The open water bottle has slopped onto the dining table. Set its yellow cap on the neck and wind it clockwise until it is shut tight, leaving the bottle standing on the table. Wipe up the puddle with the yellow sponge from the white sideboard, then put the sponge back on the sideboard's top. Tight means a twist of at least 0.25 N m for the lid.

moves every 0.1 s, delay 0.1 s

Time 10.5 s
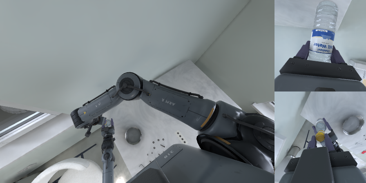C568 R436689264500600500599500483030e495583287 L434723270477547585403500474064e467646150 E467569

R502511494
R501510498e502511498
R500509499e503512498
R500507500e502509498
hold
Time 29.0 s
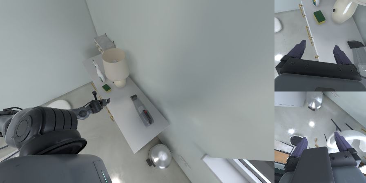C557 R569678190499600500597501475094e586574127 L427689350491578562599500513094e362602279 E554557

B500506500
hold
hold
B499500500
hold
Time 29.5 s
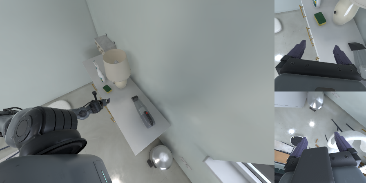C557 R569678190500600500597501475094e586574127 L427689349491578562599500513094e362602279 E554557

hold
hold
hold
hold
hold
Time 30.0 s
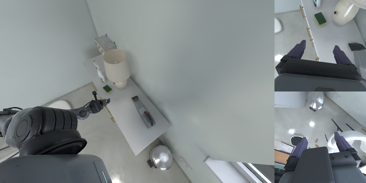C557 R569678190500600500597501475094e586574127 L427689349491578562599500513094e362602280 E554557

L497502504500499500500e501504495
L493505509501497500500e504512489
L488510517502495500500e509523481
L483515524502493501500e514530479
L479519530502491501500e516529491
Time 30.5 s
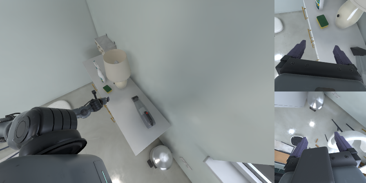C557 R569678190500600500597500475094e586574127 L422693357486576563598501521094e366611272 E554557

L479520535503490501500e516525505
L482520539504491501500e517524515
L487520540503491501500
L493520541502492501500
L498518541502493501500
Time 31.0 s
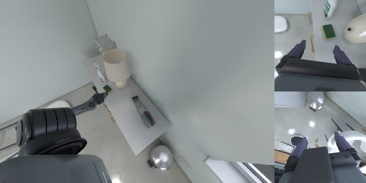C557 R569677190500600500597500475094e586574127 L413705378474573564593501537094e377625281 E554557

L500516536502494500500
L500513529502495500500
L500509519
L501505510500499500500
L500502504500499500500
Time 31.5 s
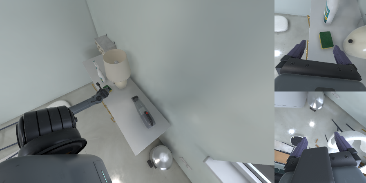C557 R569677190500600500597500475094e586574127 L414711392469571563590500544094e386631290 E554557

hold
hold
hold
L501504503
L502509507
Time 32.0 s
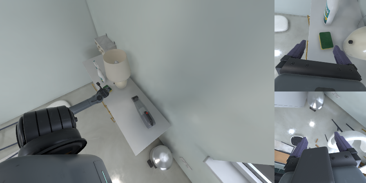C557 R569677190500600500597501475094e586574127 L414712393468571563589500545094e387631291 E554557

L505515514500501500500
L506521521
L506525524
L505525524500501500500
L501523520
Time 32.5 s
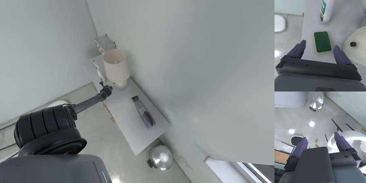C557 R569677190500600500597500475094e586574127 L416723404469571564590500544094e400636301 E554557

L497520517
L494518515
L494516514
L496511510
L498506505
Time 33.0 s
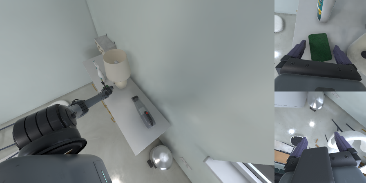C557 R569677190500600500597500475094e586574127 L414733412469571564590500543094e412637309 E554557

L498503502
hold
hold
hold
L500500500500500500460
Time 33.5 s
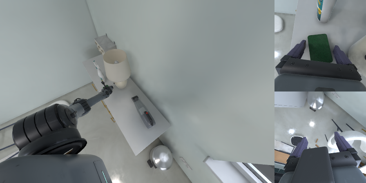C557 R569677190500600500597501475094e586574127 L414733413469571564590500543094e413637310 E554557

L500500500500500500460
L500500500500500500460
hold
L500500500500500500463
hold
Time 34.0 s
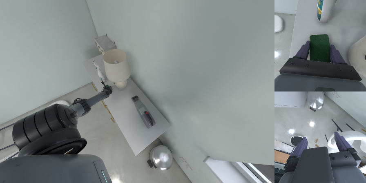C557 R569677190500600500597501475094e586574127 L413733413469571564590500543052e413637310 E554557

hold
hold
L500501499
hold
hold
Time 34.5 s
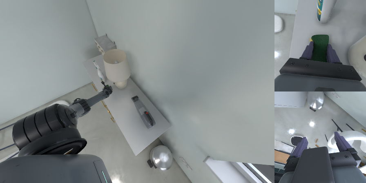C557 R569677190500600500597501475094e586574127 L413733413469571564590500543045e413637310 E554557

L500496497
L499489493e484500488
L498478487e471497480
L501468482500502500500e461492476
L510464476500506500500
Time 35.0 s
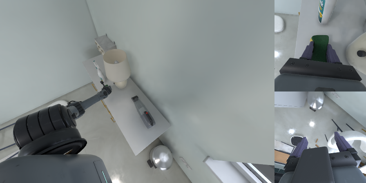C557 R569678190500600500597501475094e586574127 L414724408470571564591500542045e401636302 E554557

L519466472500509500500
L526469470500511500500
L529471469501512500500
L531472469501512500500e476485486
L532474468500512500500e480485488
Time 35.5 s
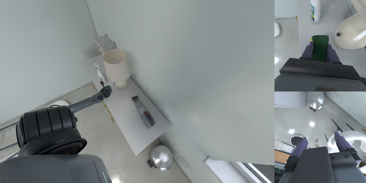C557 R569678190499600500597501475094e586574127 L427706390484570569597500523045e383627292 E554557

L533475468500512500500e482484492
L534476469500513500500
L536479469500514500500
L538481469500514500500
L540483469500513500500e496491508
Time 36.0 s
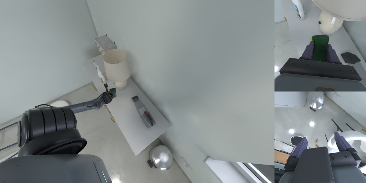C557 R569678190499600500597501475094e586574127 L447694372501571571600500498045e375618292 E554557

L541485469500513500500e500495509
L543487470500514500500e504498512
L544489471500514500500e507502514
L544492471500514500500e511507513
L545493471500514500500e514511511
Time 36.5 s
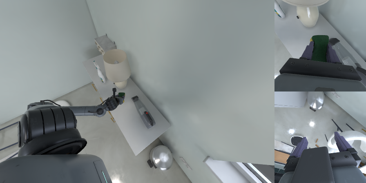C557 R569678190500600500597501475094e586574127 L470687355520571568596501472045e378619298 E554557

L546493471500514499500e516514508
L545494472500514499500e518516505
L540494474500512500500
L535495477499511500500
L525496484499508500500
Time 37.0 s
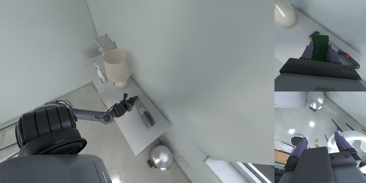C557 R569678190500600500597500475094e586574127 L493683340536571561586500449045e388627301 E554557

L514498491500505500500
L507499495
hold
hold
hold
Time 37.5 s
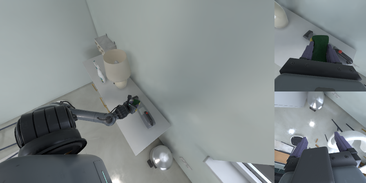C557 R569678190500600500597500475094e586574127 L497683337538571559584500446045e390629302 E554557

hold
hold
hold
hold
B500499500
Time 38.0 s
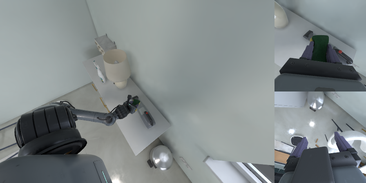C557 R569678190500600500597501475094e586574127 L497683338538571559584500446045e390629302 E554557

B500496500
B499492500
B498487500
B498482500
B498478500
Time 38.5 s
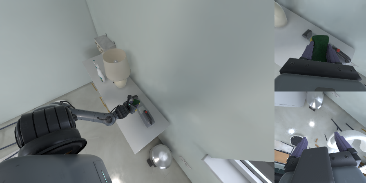C557 R569678190499600500597501475094e586574127 L496683338538571559584500446045e390628302 E554557

B497474500
B497470500
B496466500
B496462500
B496458500
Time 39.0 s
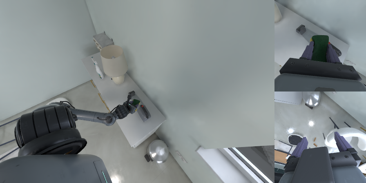C557 R569678190500600500597501475094e586574127 L497683338538571559584500446045e390628302 E554557

B495454500
B494451500
B494448500
B494445500
B494442500
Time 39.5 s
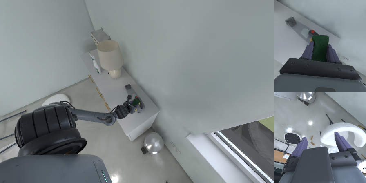C557 R569678190500600500597501475094e586574127 L497683338538571559584500446045e390629302 E554557

B494439500
B493437500
B493434500
B493432500
B492431500
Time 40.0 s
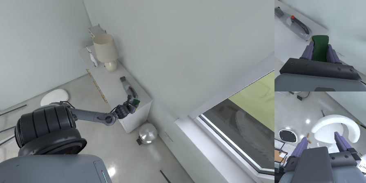C557 R569678190500600500597500475094e586574127 L497683337538571559584500446045e390628302 E554557

B492430500
B492429500
B492428500
B492427500
B492427500
